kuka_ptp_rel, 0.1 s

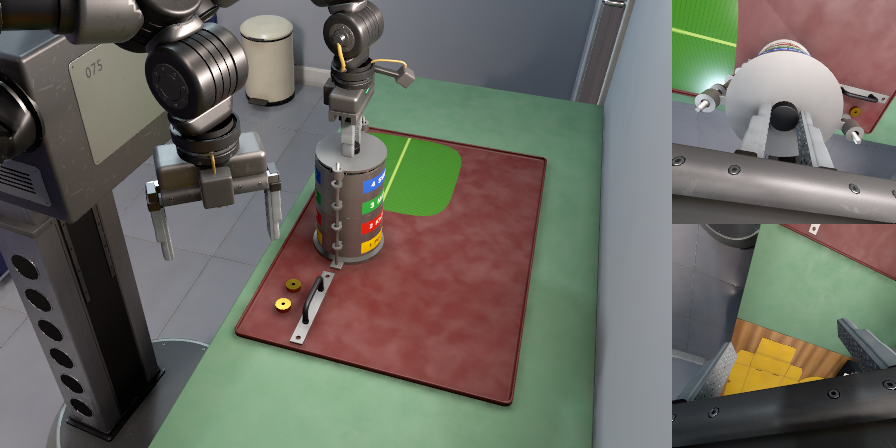R joints 147 30 -125 117 -66 41 -139, 440 -240 361, 0 0 -100, 76 65 0, 110. L joints 125 26 -115 126 -65 20 13, 427 186 229, 0 1 -100, 11 -99 -1, 29. Torso joints 739. Base. Camera 789 -718 867, -30 70 -64, 92 40 1

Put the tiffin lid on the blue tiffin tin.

L: GRIP(39.5)
